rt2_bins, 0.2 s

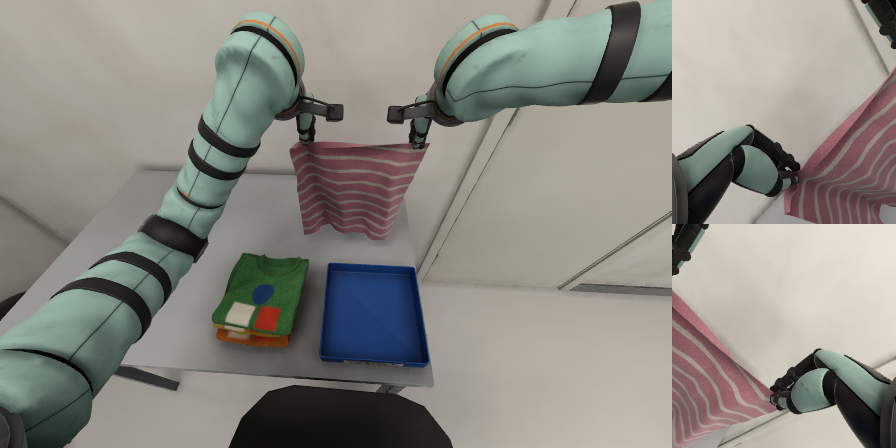R 538 -105 342, 17 0 -99, 99 0 17, 0, tips 13 37 104, 20 42 106, 4 35 104. L 540 96 342, 17 1 -98, -98 1 -17, 0, tips 13 -33 104, 21 -41 105, 4 -40 105. Base. Camera 124 6 595, 64 6 -77, 8 -100 -1

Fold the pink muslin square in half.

0 128 128 128 128 128 128 255 128 128 128 128 128 128 128 128 128 128 128 128 128 128 128 255 128 128 128 128 128 128 128 128 128 128 128 128
